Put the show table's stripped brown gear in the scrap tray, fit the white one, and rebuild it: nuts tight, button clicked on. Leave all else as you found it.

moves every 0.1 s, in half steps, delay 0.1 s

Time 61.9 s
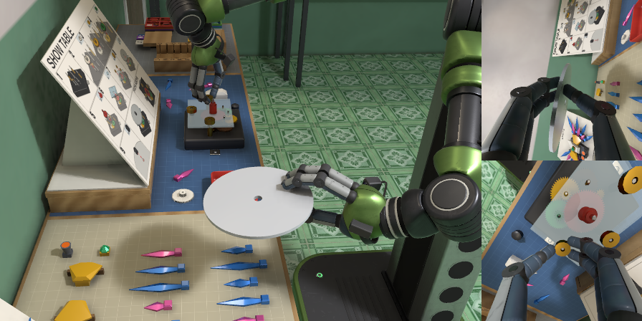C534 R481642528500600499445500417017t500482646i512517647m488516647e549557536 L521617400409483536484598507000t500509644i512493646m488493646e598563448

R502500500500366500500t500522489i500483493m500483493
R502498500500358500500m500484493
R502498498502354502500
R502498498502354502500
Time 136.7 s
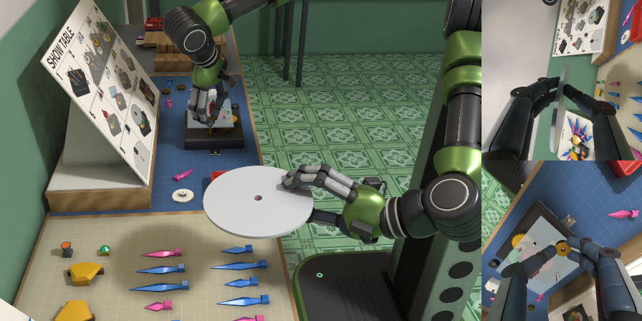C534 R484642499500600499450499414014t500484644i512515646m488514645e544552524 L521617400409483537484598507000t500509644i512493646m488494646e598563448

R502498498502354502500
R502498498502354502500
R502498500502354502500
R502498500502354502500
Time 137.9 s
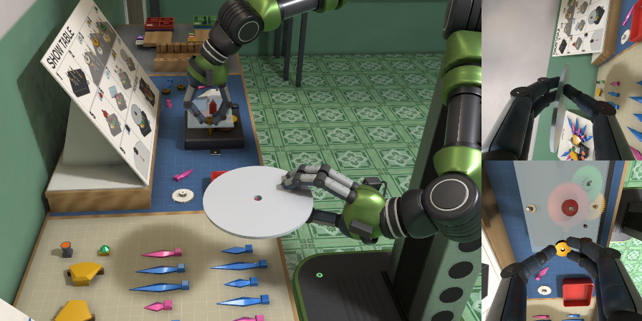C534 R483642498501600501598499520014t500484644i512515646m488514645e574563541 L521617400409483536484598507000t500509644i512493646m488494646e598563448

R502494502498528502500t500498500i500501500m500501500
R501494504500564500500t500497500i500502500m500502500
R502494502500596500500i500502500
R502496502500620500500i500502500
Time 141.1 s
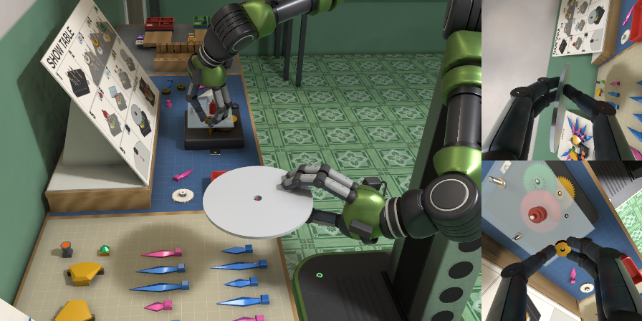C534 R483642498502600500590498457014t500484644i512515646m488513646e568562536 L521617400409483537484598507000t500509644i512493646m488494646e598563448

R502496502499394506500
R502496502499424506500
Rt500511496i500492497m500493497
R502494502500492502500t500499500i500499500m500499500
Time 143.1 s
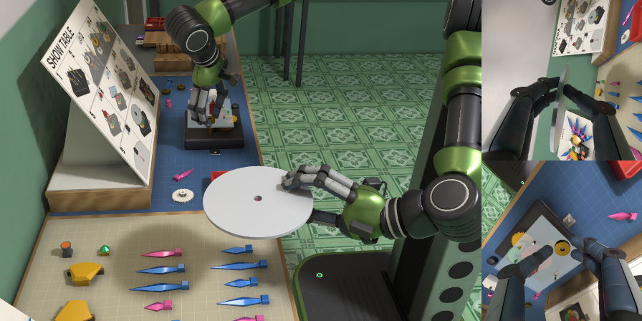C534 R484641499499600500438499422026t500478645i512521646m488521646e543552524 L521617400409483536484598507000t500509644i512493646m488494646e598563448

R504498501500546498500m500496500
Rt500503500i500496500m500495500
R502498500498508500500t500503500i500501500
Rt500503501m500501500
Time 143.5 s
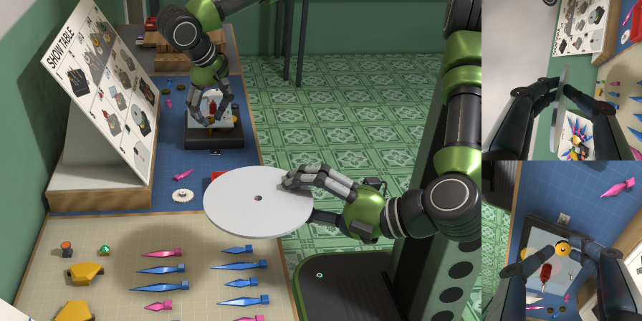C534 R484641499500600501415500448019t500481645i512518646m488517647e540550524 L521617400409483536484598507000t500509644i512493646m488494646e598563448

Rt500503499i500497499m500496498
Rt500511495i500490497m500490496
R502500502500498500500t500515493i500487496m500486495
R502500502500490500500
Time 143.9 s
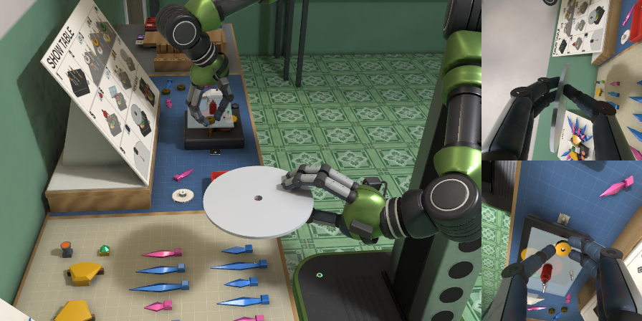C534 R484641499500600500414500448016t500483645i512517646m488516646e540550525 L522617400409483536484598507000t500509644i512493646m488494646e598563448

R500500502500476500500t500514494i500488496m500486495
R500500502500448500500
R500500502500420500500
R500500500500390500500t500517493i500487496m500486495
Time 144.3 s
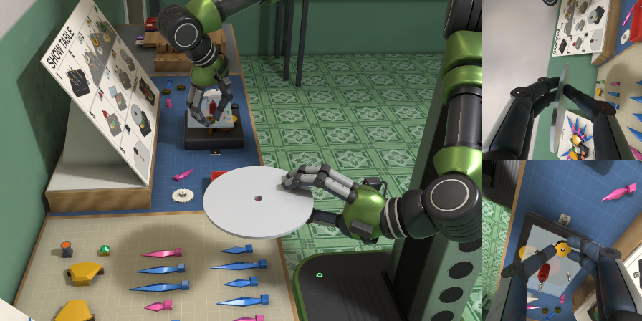C534 R484642499500600500422500438015t500483644i512516646m488515646e540550524 L522617400409483536484598507000t500509644i512493646m488494646e598563448

R500500500500372500500t500519492i500486495m500484494
R500500500500360500500t500521490i500485494m500483493
R500500500500356502500
R500500500502356502500
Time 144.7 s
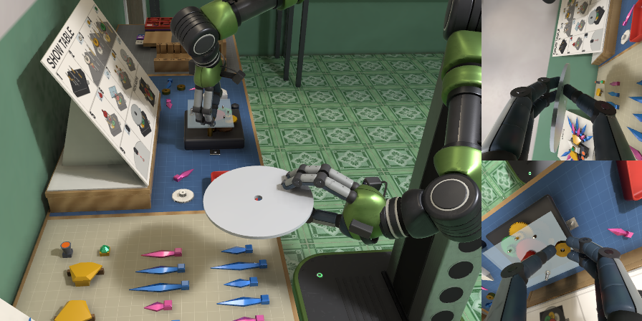C534 R484642499500600499468499405014t500483644i512515646m488514646e548554524 L522617400409483537484598507000t500509644i512493646m488494646e598563448

R500500500502356502500
R500500500502354502500
R502500500500354502500
R502498498500354502500
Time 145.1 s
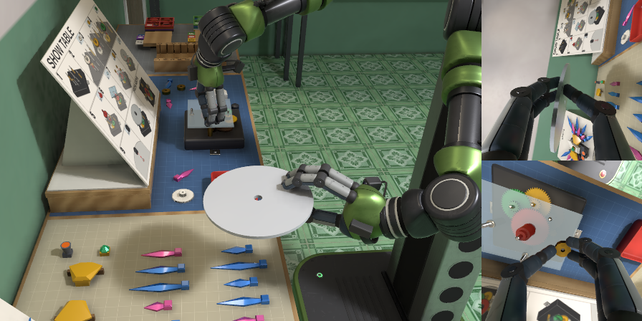C534 R483642499501600500557499418014t500484644i512515646m488515646e561560531 L522617400409483537484598507000t500509644i512493646m488494646e598563448

R502498498500356502500
R502498498499366504500
R502498498497382503500
R502498500497412503500
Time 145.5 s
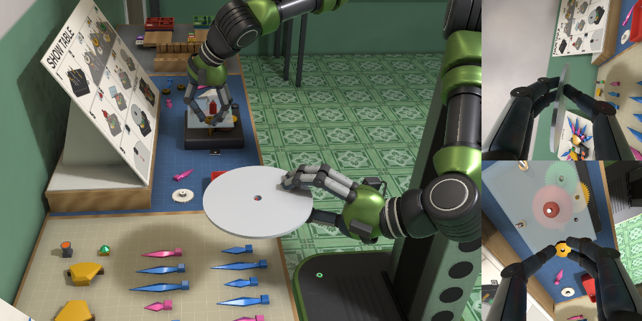C534 R483642499502600501599498486014t500483644i512515646m488514646e571563539 L521617400409483537484598507000t500509644i512493646m488494646e598563448

R500498500497442503500t500515494i500489496m500488496
R500496500497478503500t500505498i500496499m500496499
R502496500498508502500t500499500i500501500m500501500
R502496502498546500500t500498500i500502500m500502500
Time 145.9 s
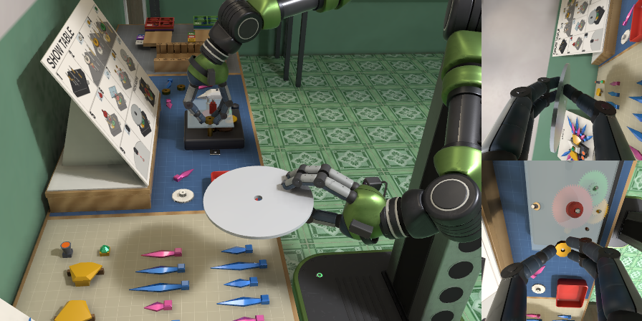C534 R483641498500600501596500526015t500483644i512515646m488515646e574563541 L522617400409483536484598507000t500509644i512493646m488494646e598563448

R502496502498580500500t500497500i500503500m500502500
R502496502500610500500m500502500
R502496502502630500500t500498500
R500496502502640502500
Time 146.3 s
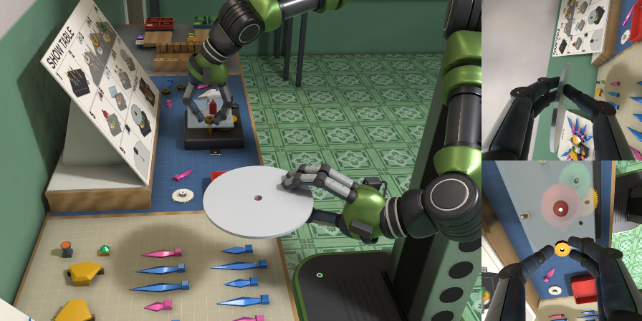C534 R483641499501600500599499489021t500479644i512518646m488518647e572563539 L521617400409483536484598507000t500509644i512493646m488494646e598563448

R500496502502644502500
R500496502502646502500i500502500m500503500
R502498502502646500500t500499501
R504498501502646498500i500502500
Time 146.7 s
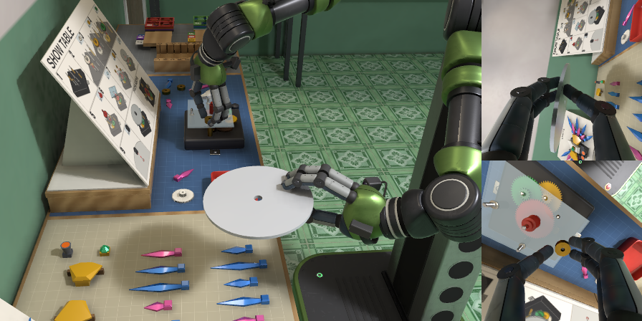C534 R483641499500600499561499421023t500479645i512519646m488519647e563560532 L521617400409483536484598507000t500509644i512493646m488494646e598563448

R506498501502644498500i500502500
R506498501501644496500t500499500m500501500
R505500503501642496500
R506500501499634496500
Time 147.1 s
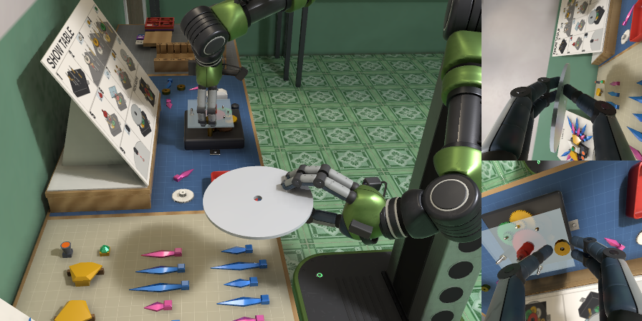C534 R483641499499600499482499402027t500477645i512522646m488521647e550555525 L521617400409483536484598507000t500509644i512493646m488494646e598563448

R506500501498620498500t500504500i500496500m500495500
R504500501498590498500
R504500501500558498500t500504500i500496500m500495500
R502498502500522498500t500505500i500496500m500494500
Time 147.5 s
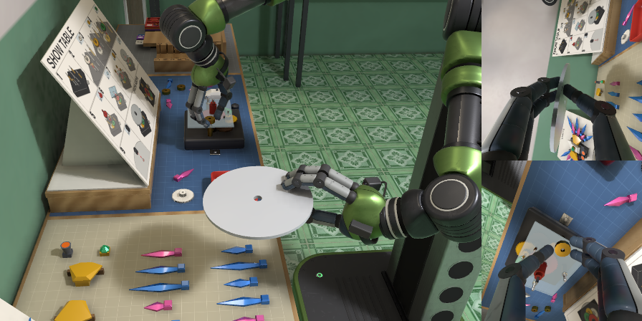C534 R484642499499600500423499437022t500480645i512519646m488519647e541551524 L521617400409483536484598507000t500509644i512493646m488494646e598563448

R502498500500492498500i500496500m500495500
R502500500498454500500t500499500i500495500m500499499
R500500500498420500500t500508497i500494498m500493497
R502500500498390500500t500517492i500489495m500487494
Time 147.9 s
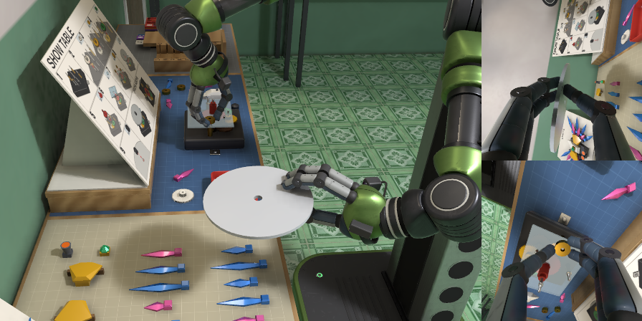C534 R484641499500600500421500438018t500481646i512517647m488516647e540550524 L521617400409483536484598507000t500509644i512493646m488494646e598563448

R502500502500372500500t500524488i500484493m500483493
R502498500502360500500t500523489
R500498500502356502500t500522490
R500498500502354502500m500483493
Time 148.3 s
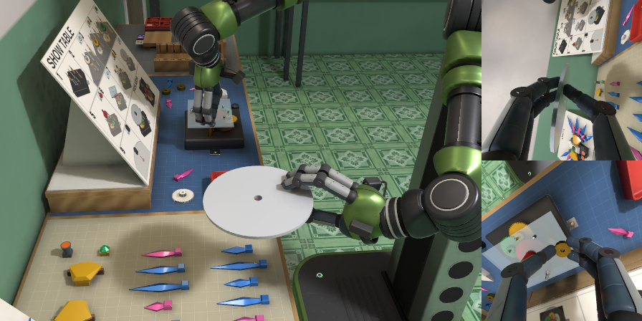C534 R484642499501600499478499403014t500483644i512515646m488515646e548554524 L521617400409483537484598507000t500509644i512493646m488494646e598563448

R500498500502354502500
R502498500502354502500
R502498500500354502500
R502498500500354502500
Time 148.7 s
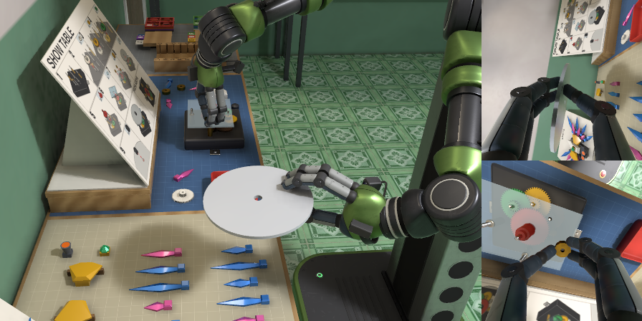C534 R483642499501600499548499412014t500484644i512515646m488514646e561560531 L521617400409483537484598507000t500509644i512493646m488494646e598563448

R502498500500356502500
R502496500499366504500
R502496500499382504500
R502496500497410503500
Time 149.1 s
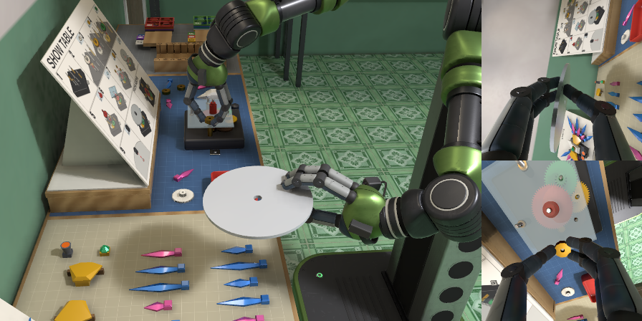C534 R483642498502600501599498486014t500483644i512515646m488514646e571563539 L521617400409483537484598507000t500509644i512493646m488494646e598563448

R500496500497442503500t500516493i500488495m500487495
R500494500497478503500t500506498i500496499m500496499 Lm500524486
R500494502498508502500t500499500i500501500m500501500
R502494502498546502500t500498500i500502500m500502500
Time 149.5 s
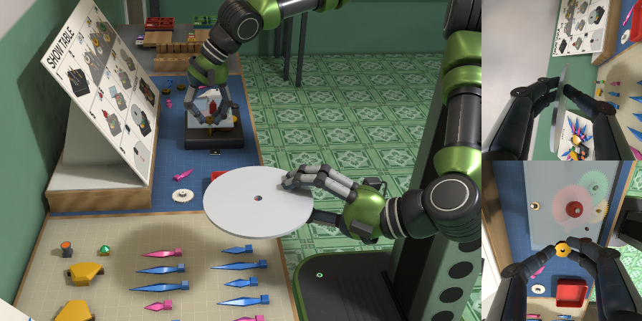C534 R483642498501600501597499526015t500483644i512516646m488515646e574563541 L522617400409483536484598507000t500509644i512493646m488494646e598563448

R502494502500580500500t500497500i500503500m500503500
R502494502500610500500t500497500
R502496502500630500500i500502500
R500496502502640502500
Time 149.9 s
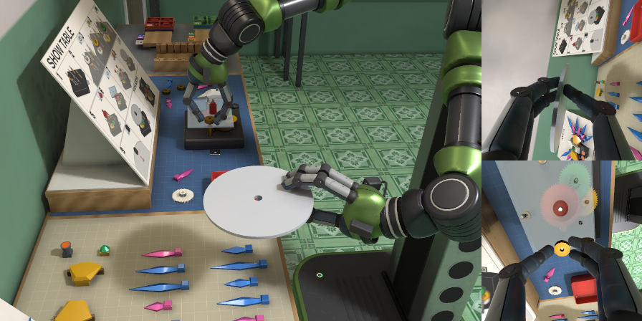C534 R483641499501600500599499489022t500479645i512518646m488518647e572563539 L522617400409483536484598507000t500509644i512493646m488494646e598563448

R500498502502644502500i500502500m500502500
R500498502503644503500i500502500m500503500
R502498502502646500500t500499500i500502500
R503496503502646498500
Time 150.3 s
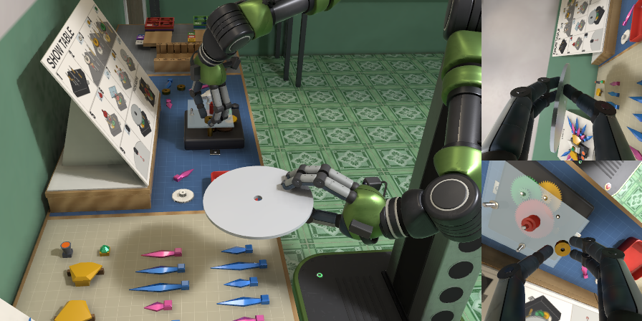C534 R483641499500600499561499421025t500478645i512520646m488520647e563560532 L521617400409483536484598507000t500509644i512493646m488494646e598563448

R506496501500646498500t500499501i500501500
R506498501501644496500
R506500501501642496500
R506500501501634496500
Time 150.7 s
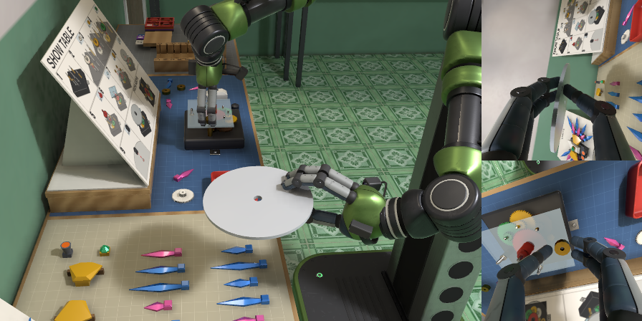C534 R483641499499600499482499402027t500477646i512522646m488522647e550555525 L521617400409483536484598507000t500509644i512493646m488494646e598563448

R505500503501620496500t500505500i500496500m500496500
R503500503498590498500t500506500m500495500
R504500501498560498500t500506500i500496500m500495500
R504500501498532498500t500506500i500495500m500495500
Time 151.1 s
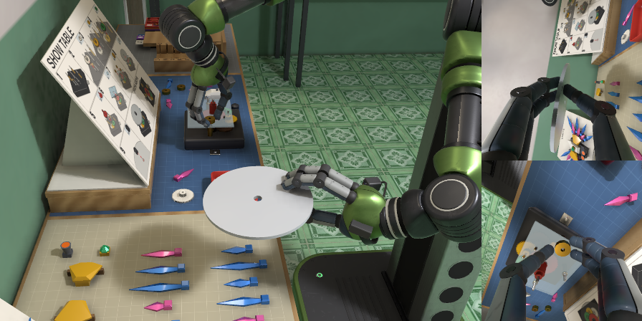C534 R484641499499600500423500437021t500481646i512519646m488519647e541551524 L521617400409483536484598507000t500509644i512493646m488494646e598563448

Rt500500499m500495500
Rt500506498i500497499m500496499
Rt500515493i500491496m500489495
Rt500523489i500485493m500484492
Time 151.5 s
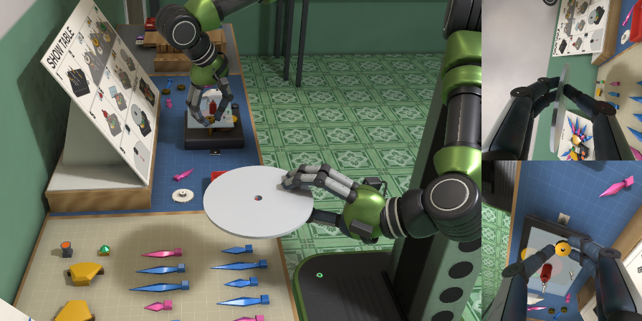C534 R484641499500600500414500448017t500482646i512517647m488517647e539550524 L521617400409483536484598507000t500509644i512493646m488494646e598563448

R502498500t500523488i500483493m500483492
R502498500500496502500t500522489
R500496500500488502500t500521490
R500498500500468500500
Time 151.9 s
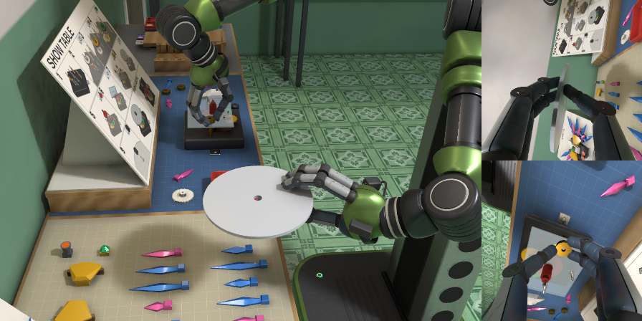C534 R484642499500600500415500448014t500485644i512516646m488515646e540550525 L521617400409483537484598507000t500509644i512493646m488494646e598563448

R500498500500442500500
R500498498500412500500
R500498498500386500500
R500498498500370500500
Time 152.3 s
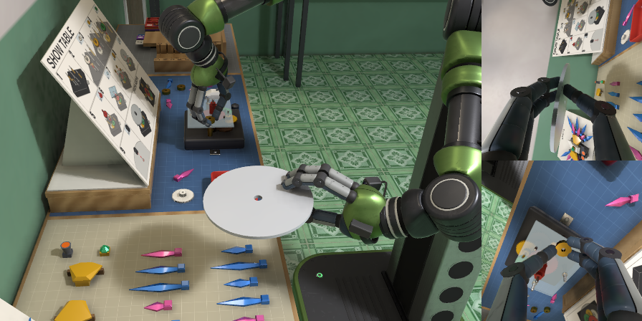C534 R484642499500600500432500426014t500485644i512516646m488515646e542551524 L521617400409483536484598507000t500509644i512493646m488494646e598563448

R500498498500362500500
R500498498502358502500
R502498498502358502500
R502496498502364502500
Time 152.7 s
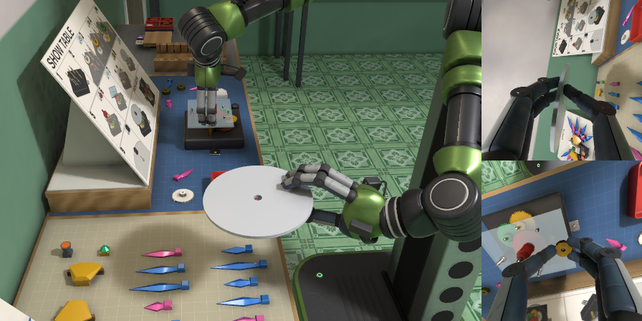C534 R483642499501600499501499400014t500484644i512516646m488515645e552556526 L521617401409483537484598507000t500509644i512493646m488494646e598563448

R502496500502378502500
R502496500502402502500
R504496501502432502500
Rt500511496i500491497m500492497
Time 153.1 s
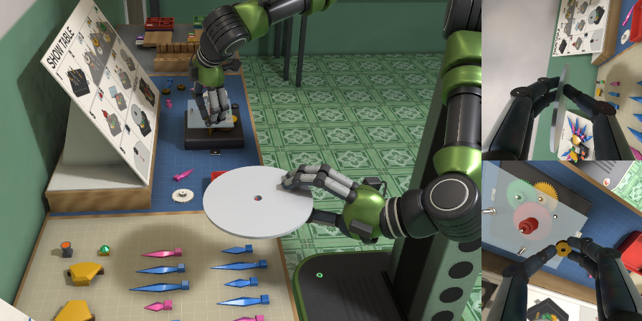C534 R483642499501600500566499425014t500484644i512516646m488515646e563561532 L521617400409483536484598507000t500509644i512493646m488494646e598563448

R504494501500490502500t500500499i500499500m500499500
R503494503500518502500t500499500i500501500m500501500
R503496503500544500500t500498500i500503500m500502500
R503496503500562500500t500498500i500504500m500503500
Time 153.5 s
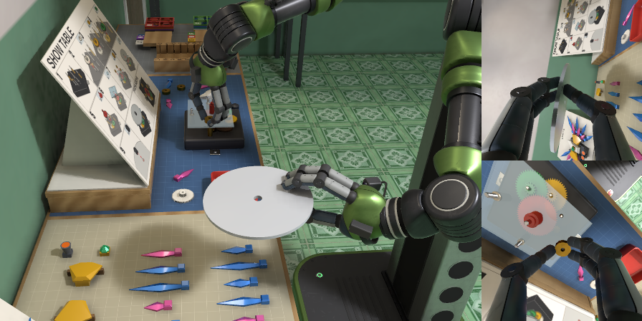C534 R483641499500600500575500433017t500482645i512517646m488516646e565561534 L521617400409483536484598507000t500509644i512493646m488494646e598563448

R503500503500572500500
R502500502500566500500t500507498i500494499m500494499
R502500502500550500500t500516494i500486496m500487496
R502498502500530500500t500522490i500481493m500482493
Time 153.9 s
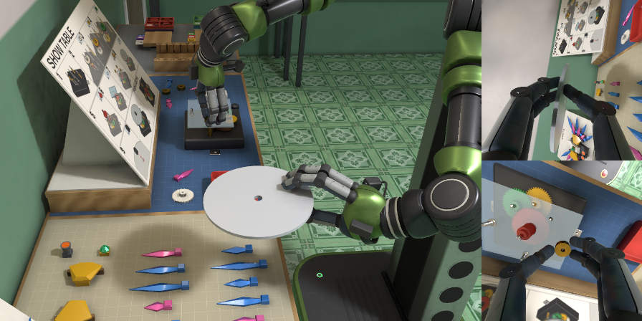C534 R483641499500600500549500413022t500480645i512520646m488519646e560559530 L522617400409483536484598507000t500509644i512493646m488494646e598563448

Rm500483493
Ri500485494m500483493
R502498500
hold
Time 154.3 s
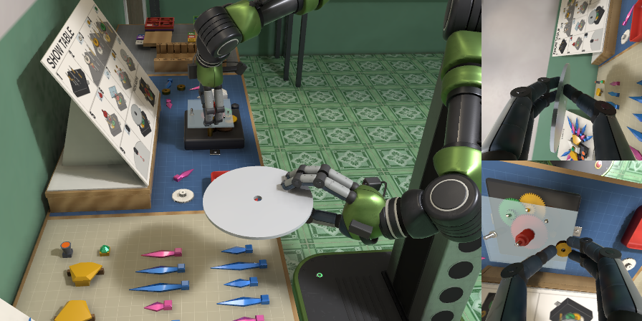C534 R483641499500600500533500406014t500484644i512516646m488516646e558559529 L521617400409483536484598507000t500509644i512493646m488494646e598563448

hold
R502498500500492500500
R502498500500484500500
R502498500500476500500
R502498500500476500500t500515494i500488496m500487495
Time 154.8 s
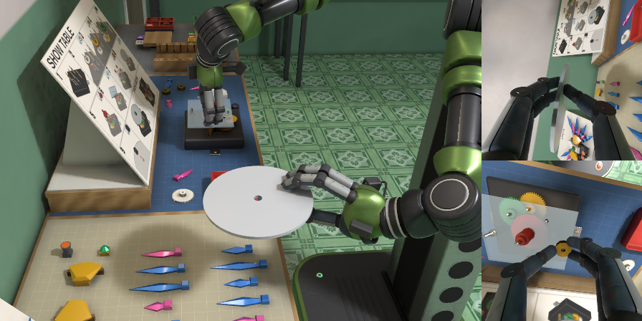C534 R483641499500600500537500407014t500484644i512516646m488516646e558559529 L521617400409483536484598507000t500509644i512493646m488494646e598563448

R502496500500488500500t500505499i500496499m500496499
R502496500500504500500t500499500i500501500m500501500
R502496502500530500500t500498500i500502500m500502500
R502498502500550500500t500498500i500503500m500503500
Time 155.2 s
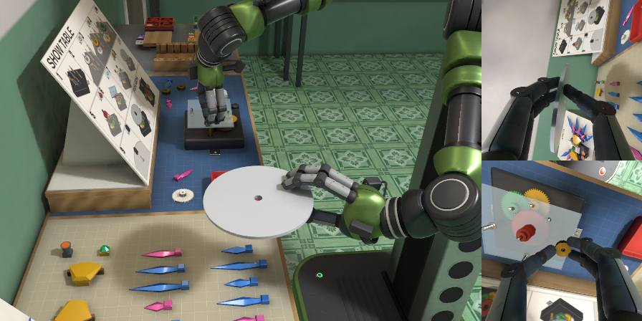C534 R483641499500600500544500410017t500483644i512517646m488517646e559559529 L522617400409483536484598507000t500509644i512493646m488494646e598563448

R502498502502564500500
R503500503502566500500t500498501i500497500
R503500503502554500500t500498501
R503500503500538500500
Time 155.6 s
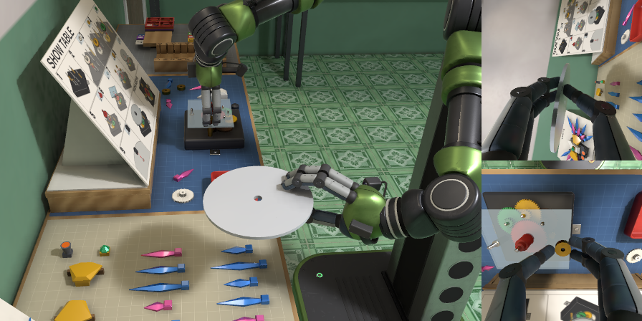C534 R483641499500600500514500401021t500480645i512519646m488519646e554557526 L521617400409483536484598507000t500509644i512493646m488494646e598563448

Rt500504499i500498499m500497499
Rt500513495i500492497m500490497
Rt500520491i500486494m500484494
Rm500486495
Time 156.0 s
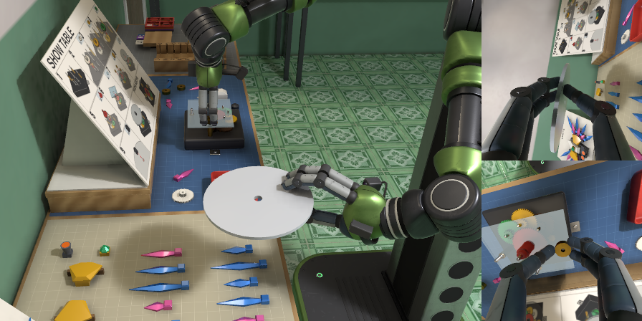C534 R484641499500600500497500400017t500483644i512516646m488517646e551556525 L522617400409483536484598507000t500509644i512493646m488494646e598563448

Rt500512496i500489496m500489497
hold
R500498500500496500500
R500498500500488500500t500514494i500487495m500488495
R500498500500468500500t500512495i500489496m500490496
R500498500500440500500t500513495i500488496m500489496
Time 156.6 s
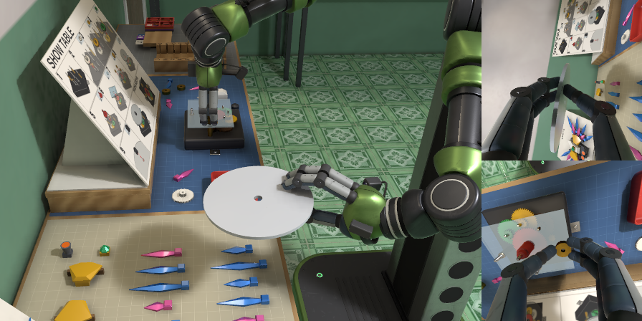C534 R484641499500600500499500400015t500484644i512516645m488516646e552556525 L522617400409483536484598507000t500509644i512493646m488494646e598563448

R500500500500410500500t500516493i500487495m500488495
R500500500500384500500t500512495i500489497m500491497
R500500500500368502500t500513494i500489496m500490496
R502498500500360502500t500516493i500487495m500488496
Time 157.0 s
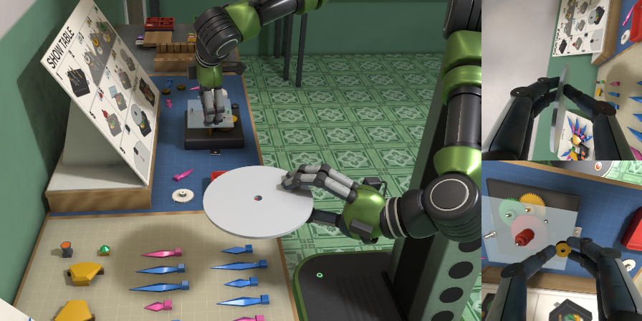C534 R483642499501600500542499409015t500484644i512515646m488516645e558559529 L521617400409483537484598507000t500509644i512493646m488494646e598563448

R502498500500364502500t500518492i500485494m500486495
R502498500500376502500t500519492
R500498500499402504500i500485494m500485494
R500498500499432504500
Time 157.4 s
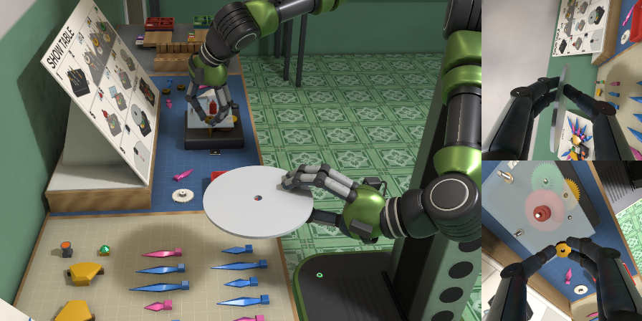C534 R483641499502600500594499465014t500484644i512515646m488516646e569562537 L521617400409483537484598507000t500509644i512493646m488494646e598563448

R502496500500460502500
R502492500t500516493i500487495m500487495
R502492500t500512495i500490496m500490496
hold
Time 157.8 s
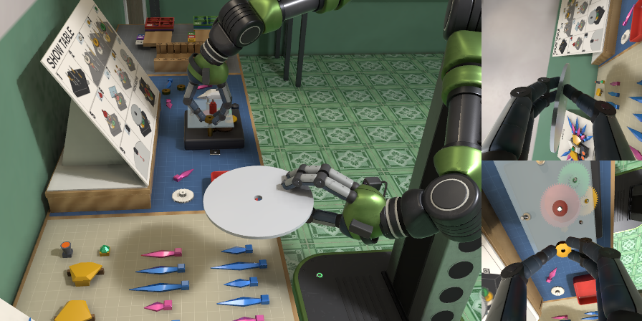C534 R483641499500600501600500496014t500484644i512515646m488516646e573563540 L522617400409483536484598507000t500509644i512493646m488494646e598563448

hold
Rt500512496
hold
hold
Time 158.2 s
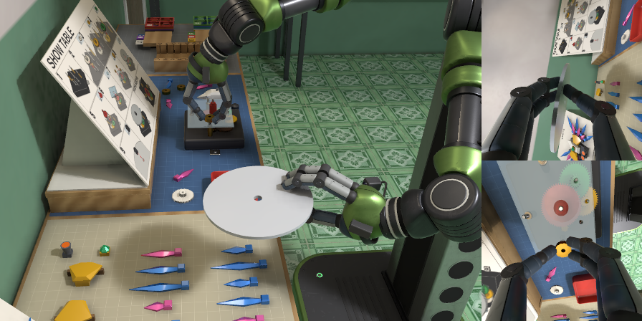C534 R483640499500600501600500496015t500484644i512515646m488516646e573563540 L521617400409483536484598507000t500509644i512493646m488494646e598563448

R502488502
R501474504
R496454516498506500500
R489444532500514500500
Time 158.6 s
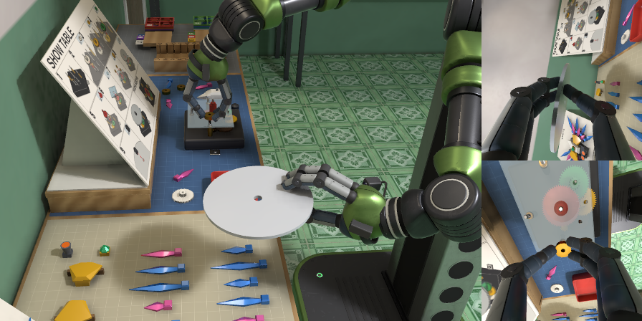C534 R483639499500600501600500496015t500484644i512515646m488516646e573563540 L521617400409483536484598507000t500509644i512493646m488494646e598563448

R473454564500522500500
R460472595500524500500
R450488618500526500500
R446494627500526500500
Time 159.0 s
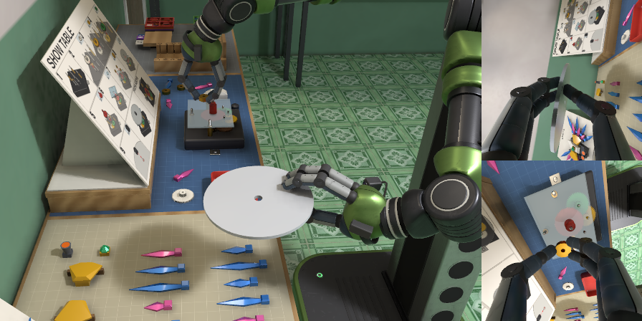C534 R478631510501600500599499484015t500484644i512515646m488516646e574563541 L522617400409483537484598507000t500509644i512493646m488494646e598563448

R446498629502528500500t500513495i500489496m500489496
R446500629502528500500t500515494i500487495m500487495
R448502630502528502500t500517492i500485494m500485494
R446508627502528502500t500518492i500484494m500484494
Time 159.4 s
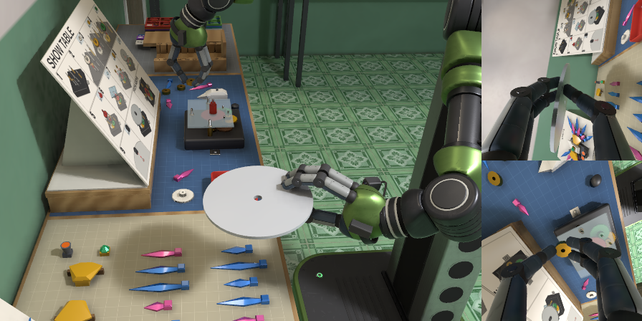C534 R469631531501600500595499469014t500484644i512515646m488516646e570563543 L521617400409483537484598507000t500509644i512493646m488494646e598563448

R449528624502528500500
R451550614502528500500m500484493
R463580592502526500500
R474598568502526502500
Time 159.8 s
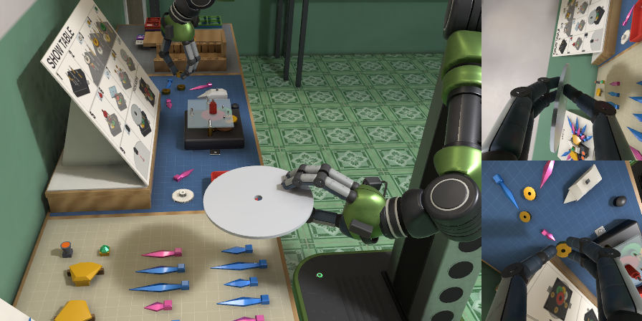C534 R460637551501600500589499454014t500484644i512515646m488516646e561561545 L522617400409483536484598507000t500509644i512493646m488494646e598563448

R487596540502522502500
R496582518500516502500
R501564504
R502548500t500513494i500488495m500488495
